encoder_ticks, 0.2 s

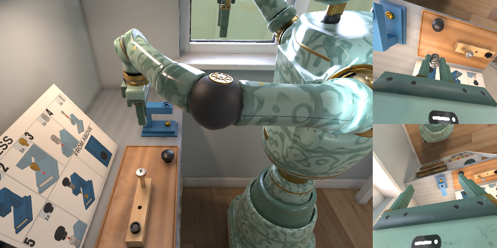R joints 143 28 -91 105 -88 122 -141, 341 -87 407, 0 0 -100, 0 100 0, 110. L joints 105 19 -93 72 133 -112 95, 567 106 191, 0 1 -100, -8 100 1, 22. Torso joints 321. Base. Camera 397 641 589, 5 -79 -61, -100 -7 1
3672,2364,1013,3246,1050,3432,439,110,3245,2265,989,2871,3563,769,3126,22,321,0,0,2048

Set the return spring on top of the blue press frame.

3672,2365,1014,3246,1050,3431,440,110,3265,2191,983,2849,3588,770,3175,0,321,0,0,2048
